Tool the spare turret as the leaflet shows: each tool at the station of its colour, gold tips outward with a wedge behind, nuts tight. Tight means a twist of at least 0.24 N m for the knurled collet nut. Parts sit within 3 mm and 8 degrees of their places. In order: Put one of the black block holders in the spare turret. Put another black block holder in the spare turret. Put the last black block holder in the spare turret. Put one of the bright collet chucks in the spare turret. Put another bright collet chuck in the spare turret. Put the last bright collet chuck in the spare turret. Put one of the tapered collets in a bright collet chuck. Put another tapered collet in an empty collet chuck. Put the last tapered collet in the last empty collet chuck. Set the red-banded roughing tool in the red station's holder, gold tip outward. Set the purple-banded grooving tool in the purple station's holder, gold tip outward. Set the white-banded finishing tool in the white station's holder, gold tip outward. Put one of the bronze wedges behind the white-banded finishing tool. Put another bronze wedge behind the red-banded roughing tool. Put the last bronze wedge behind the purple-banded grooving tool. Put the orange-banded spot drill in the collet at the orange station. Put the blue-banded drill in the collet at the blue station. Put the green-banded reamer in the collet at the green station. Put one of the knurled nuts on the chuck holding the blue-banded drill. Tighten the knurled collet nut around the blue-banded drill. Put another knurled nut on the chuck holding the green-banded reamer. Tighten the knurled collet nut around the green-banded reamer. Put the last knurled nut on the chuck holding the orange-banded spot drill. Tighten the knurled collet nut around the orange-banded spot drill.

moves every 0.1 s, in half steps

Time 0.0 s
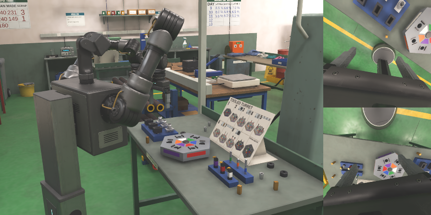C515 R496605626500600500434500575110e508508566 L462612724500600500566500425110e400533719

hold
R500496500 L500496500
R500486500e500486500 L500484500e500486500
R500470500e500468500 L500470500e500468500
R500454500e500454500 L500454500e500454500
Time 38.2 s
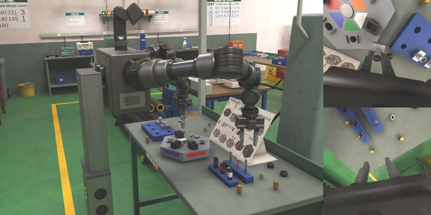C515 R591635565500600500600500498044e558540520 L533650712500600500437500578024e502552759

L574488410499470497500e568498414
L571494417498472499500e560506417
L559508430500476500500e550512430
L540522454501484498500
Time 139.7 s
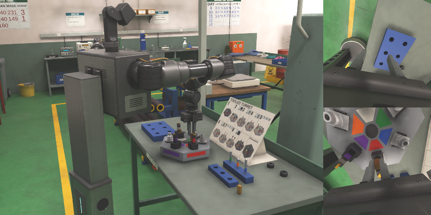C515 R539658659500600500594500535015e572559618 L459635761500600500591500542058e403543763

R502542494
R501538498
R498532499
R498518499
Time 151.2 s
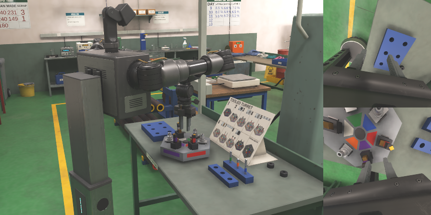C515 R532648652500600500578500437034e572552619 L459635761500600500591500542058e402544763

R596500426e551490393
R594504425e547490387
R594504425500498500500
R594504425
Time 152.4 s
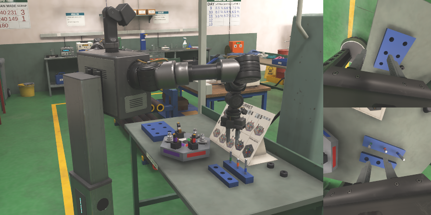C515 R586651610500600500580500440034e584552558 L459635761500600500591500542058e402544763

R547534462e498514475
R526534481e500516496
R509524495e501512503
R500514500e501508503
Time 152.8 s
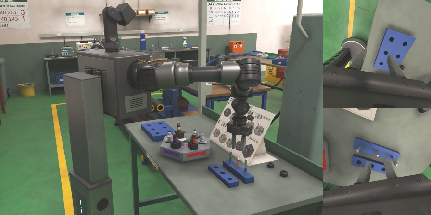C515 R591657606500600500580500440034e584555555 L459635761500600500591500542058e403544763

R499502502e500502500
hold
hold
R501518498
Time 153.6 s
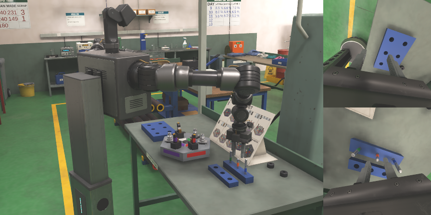C515 R591667606500600500580500440034e584562556 L459635761500600500591500542058e402544763

R501556498
R500552500
R500542500
R500524500
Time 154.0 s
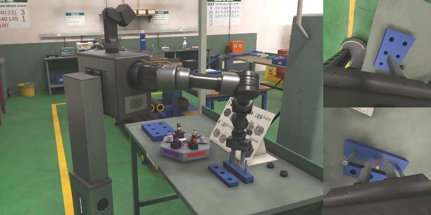C515 R591677606500600500580500440034e584568559 L459635761500600500591500542058e402544763

hold
R500500500
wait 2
R500500500500500500466
hold
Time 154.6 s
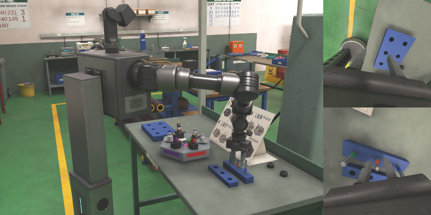C515 R591677606500600500580500440034e584569559 L459635761500600500591500542058e402544763

hold
hold
hold
hold
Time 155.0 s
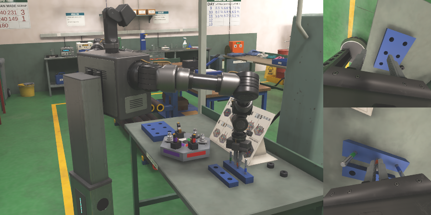C515 R591677606500600500580500440009e584569559 L459635761500600500591500542058e402544763

R500492500
R500482500
R500470500
R498464499
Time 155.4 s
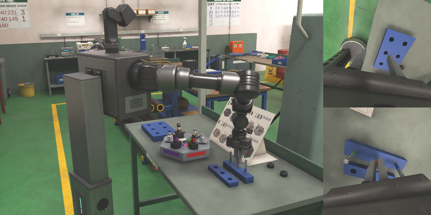C515 R591674605500600500580500440009e584567558 L459635761500600500591500542058e402544763

R497452503
R492434508
R480420520
R461414533499502502500
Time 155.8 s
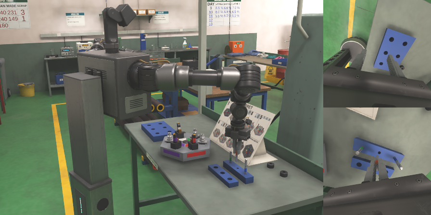C515 R590663607500600500580500440009e584561556 L459635761500600500591500542058e402544763

R443418551499504502500e504450537
R431432564499506502500
R423446571500506500500
R417460575500506500500
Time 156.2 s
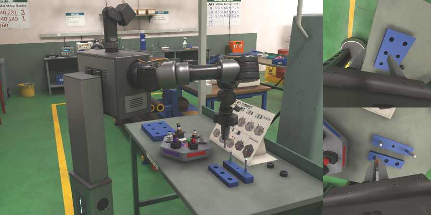C515 R575648620500600500577500436009e585553564 L459635761500600500591500542058e403544763

R417468575500506500500
R416472577499506502500
R416472577499506502500
R415472579499506502500e482474606
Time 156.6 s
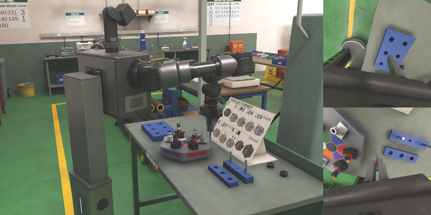C515 R561643633500600500575500434009e584550583 L459635761500600500591500542058e403544763

R413472580500506500500e469454615
R414474578500506500500e461452614
R414472576500506500500
R414472576500506500500
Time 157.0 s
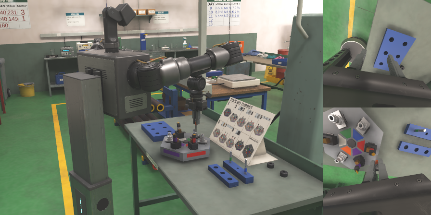C515 R542637650500600500572500430009e577542605 L459635761500600500591500542058e402544763

R415472579500506500500
R416474577500506500500
R414478578502506501500
R414484578502508501500
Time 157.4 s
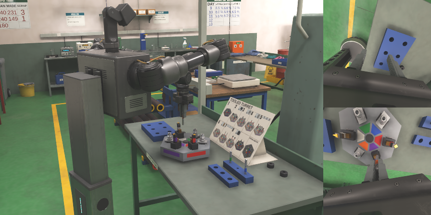C515 R526632666500600500569500427009e566540624 L459635761500600500591500542058e403544763

R414498578e429502587
R420518574500506500500e429514583
R432542562e439530569
R454560541502504501500
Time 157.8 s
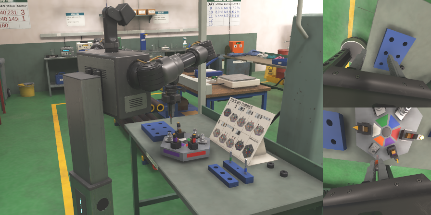C515 R511637679500600499566499425009e553543640 L458635761500600500591500542058e403544763

R478560521
R492548508
R500530500
R501514498500500500500
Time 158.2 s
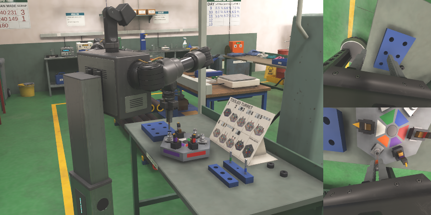C515 R509646681500600500565500424009e550550644 L459635761500600500591500542058e402544763

hold
hold
R500498500
hold
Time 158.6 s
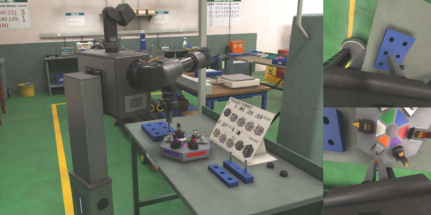C515 R509646681500600500565500424009e550551644 L459635761500600500591500542058e402544763

hold
R501498498
hold
hold
hold
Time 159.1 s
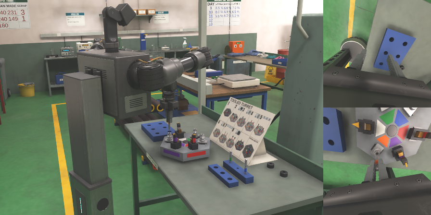C515 R509646681500600500565500424009e550550644 L459635761500600500591500542058e402544763

R500514500
R500528500
R501536498
R501536498
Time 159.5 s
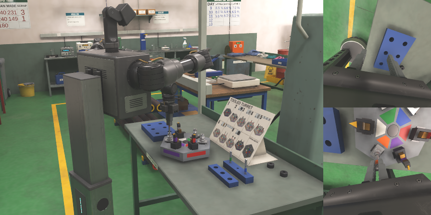C515 R509651681500600500565500424009e550554644 L459635761500600500591500542058e402544763

R500534500
R500534500
R500530500
R501524498
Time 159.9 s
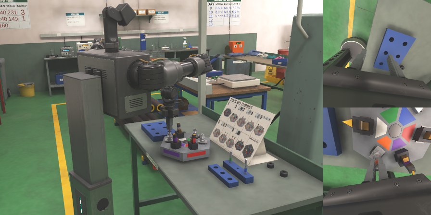C515 R509656681500600500565500424009e549559645 L459635761500600500591500542058e402544763

R500514500
hold
hold
hold
R499500497500500500525
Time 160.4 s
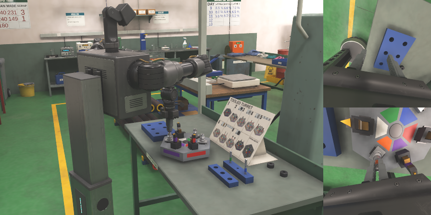C515 R509658681500600500565500424009e549560645 L459635761500600500591500542058e402544763

hold
hold
hold
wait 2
R500486500
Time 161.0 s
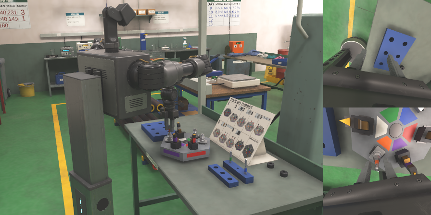C515 R509658681500600500565500424034e549560645 L459635761500600500591500542058e402544763

R500466500
R506444496
R515430487
R533434464500502500500
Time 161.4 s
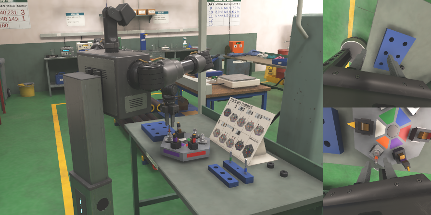C515 R510651680500600500565500424034e551554643 L459635761500600500591500542058e402544763

R556456442500504500500e555458443
R576482422500506500500e570474426
R583498414500506500500
R584506412500506500500
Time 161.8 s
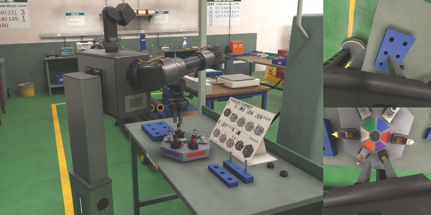C515 R521643669500600500563500423034e563548630 L459635761500600500591500542058e402543763

R581508413498506499500
R581508415498506499500
R581508413498506499500
R583508414500506500500e552500385
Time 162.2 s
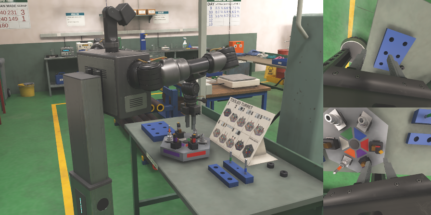C515 R537645652500600500560500420034e576549610 L459635761500600500591500542058e402543763

R583508414500506500500e543498386
R583508414500506500500e536498383
R584508412500506500500
R581508415500506500500
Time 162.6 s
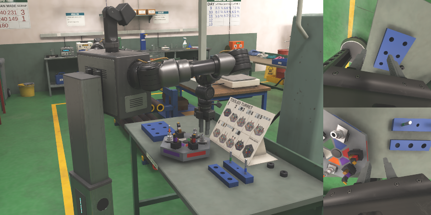C515 R555647633500600501556501417034e583549587 L459635761500600500591500542058e402544763

R581506415
R582506416498506499500
R583508414498506499500e499504393
R583508414500506500500e493500396
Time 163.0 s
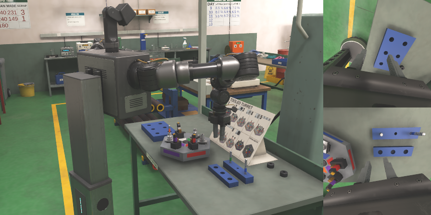C515 R571648617500600500553500415034e585550565 L459635761500600500591500542058e402544763

R582508416500506500500
R582508416500506500500
R581510413498506499500
R576516422
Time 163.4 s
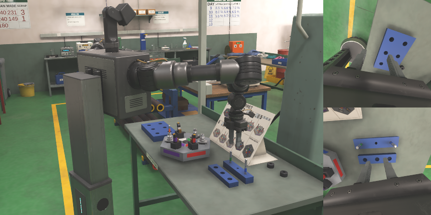C515 R585650602499600500550501414034e582552547 L459635761500600500591500542058e402544763

R562526438501504498500e487528451
R543534457
R521534476
R507524494
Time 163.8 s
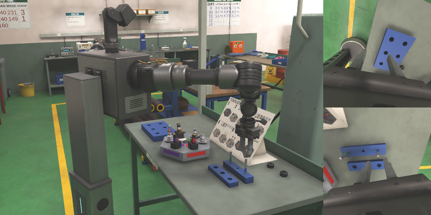C515 R597656591500600501549501413034e580556540 L459635761500600500591500542058e402544763

R500514500
hold
hold
hold
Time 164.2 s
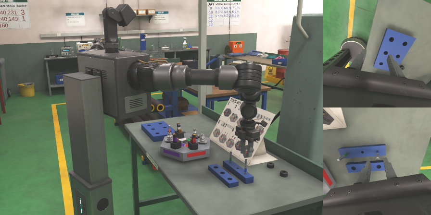C515 R597657591500600500549500413034e580557540 L459635761500600500591500542058e402544763

hold
hold
hold
R497500501
hold
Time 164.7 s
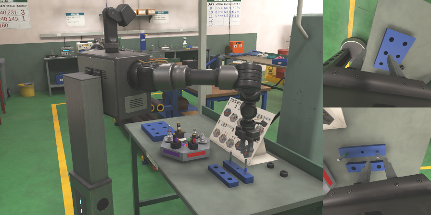C515 R596657591500600500549500413034e580557540 L459635761500600500591500542058e402544763

R499500502
hold
hold
R501514498
R502530496497502501500
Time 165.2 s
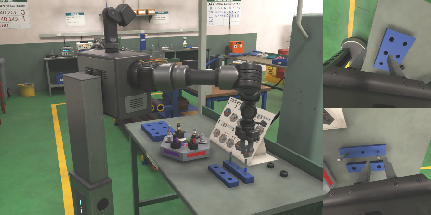C515 R597658591500600501549500413034e580558541 L459635761500600500591500542058e402544763

R502548496
R503556499
R501562498
R500560500
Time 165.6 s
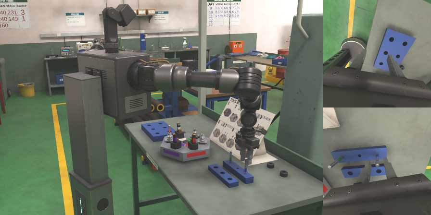C515 R597669590499600499548500412034e581563544 L459635761500600500591500542058e402544763

R500554500
R500542500
R498526499
hold
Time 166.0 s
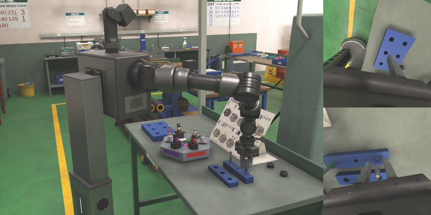C515 R597677590499600499548499412034e582568547 L459635761500600500591500542058e402544763

R500500500
hold
hold
R500500500500500500466
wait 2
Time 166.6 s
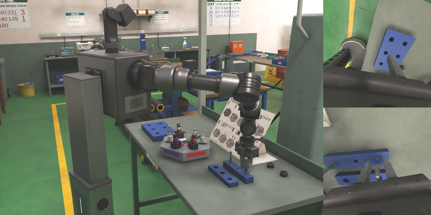C515 R597677590500600499548500412033e582568547 L459635761500600500591500542058e402544763

hold
hold
hold
R500492500
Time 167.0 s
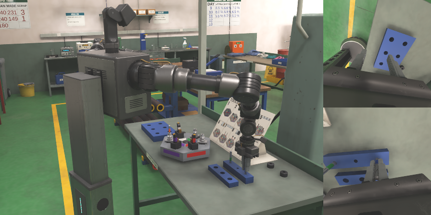C515 R597677590500600499548500412009e582568547 L459635761500600500591500542058e402544763

R500482500
R500470500
R498464499
R497452503e500470491
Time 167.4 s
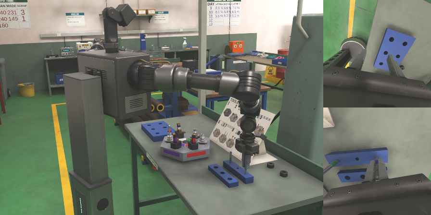C515 R597673590500600499548500412009e581565545 L459635761500600500591500542058e402544763

R496436509e498462490
R489420526500500500500e501458498
R476416546e504458515 Le502498501
R463422569
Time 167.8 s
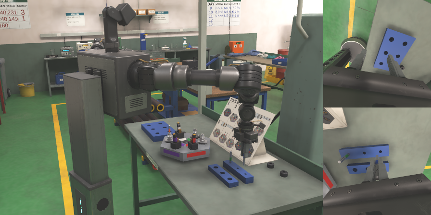C515 R595659595500600500548500412009e582558545 L459635761500600500591500542058e403543763

R457438584
R454452596
R452466601
R449474602e510482598
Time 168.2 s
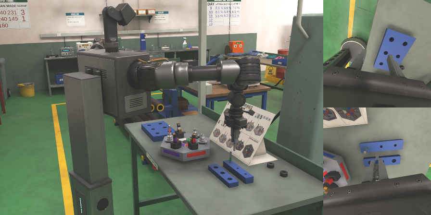C515 R586649612500600499548500412009e584553558 L459635761500600500591500542058e402544763

R447478601e505482598
R449478602e500484600
R448480604e495486602
R448480604
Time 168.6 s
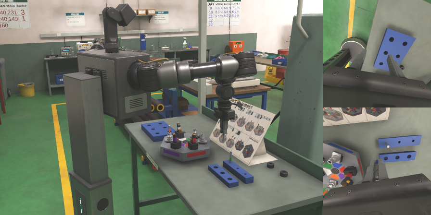C515 R576644632500600499548500412009e584550578 L459635761500600500591500542058e402544763

R446480603500502500500
R448478604
R449480602e470478605
R450482600e460470607
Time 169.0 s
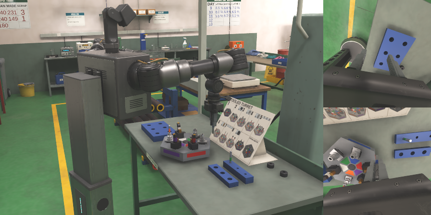C515 R566641652500600499547499412009e580548599 L459635761500600500591500542058e402544763

R449486602e454474605
R454500591e459500589
R461520575e467522571
R476534546e477528549
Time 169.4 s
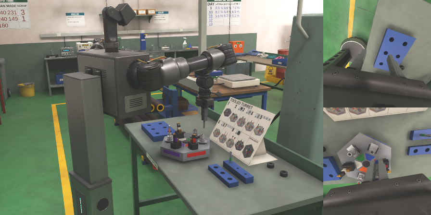C515 R557641670500600499547499412009e572546617 L458635761500600500591500542058e402544763

R490536522
R500524504
R501512498
hold
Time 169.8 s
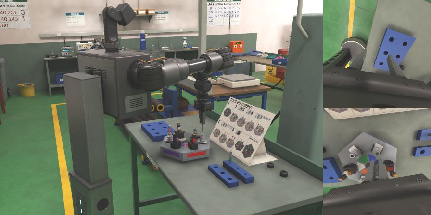C515 R556646673500600499547499412009e570550620 L459635761500600500591500542058e402544763

hold
hold
R500512500
R502526501
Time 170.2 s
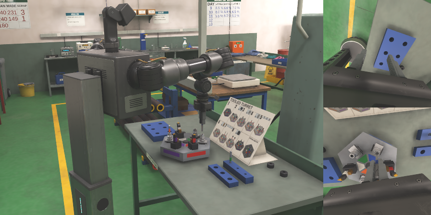C515 R555646673500600499547500412009e570550620 L459635761500600500591500542058e402544763

R500536500
R500536500
R500536500
R500534500
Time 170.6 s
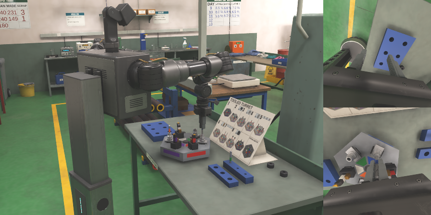C515 R556653673500600499547500412009e570556622 L459635761500600500591500542058e402544763

R500528500
R499524497
hold
R500506500
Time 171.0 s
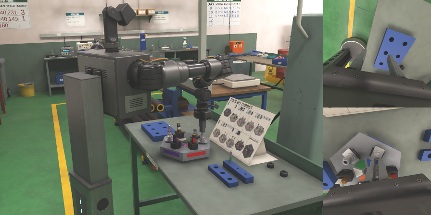C515 R556658673500600499547500412009e570559622 L459635761500600500591500542058e402544763

hold
hold
hold
R500502500500500500525
hold
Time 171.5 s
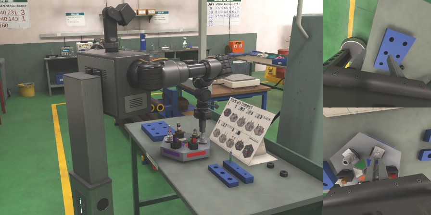C515 R556658673500600499547499412009e570559622 L459635761500600500591500542058e402544763

hold
hold
hold
hold
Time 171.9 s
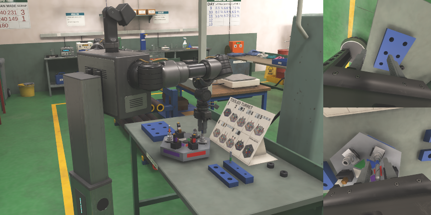C515 R556659673500600499547499412034e570559622 L459635761500600500591500542058e402544763

R501486498
R501464498
R500436500
R500414500
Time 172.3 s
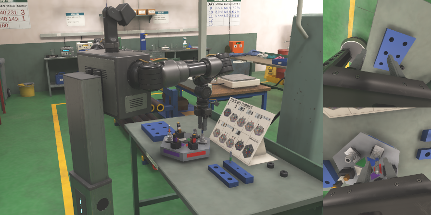C515 R556653673500600500547500412034e570555621 L459635761500600500591500542058e402544763

R506412485
R521430461e520444454
R538464434e532464431
R552496411499498502500e539486415
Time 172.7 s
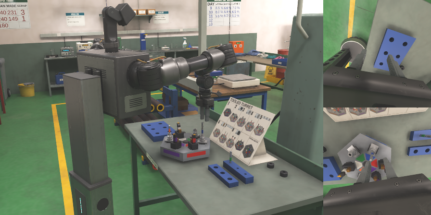C515 R559639667500600500547500412034e574545613 L458635761500600500591500542058e402544763

R557518398
R558526397500496500500
R558528397
R558530397
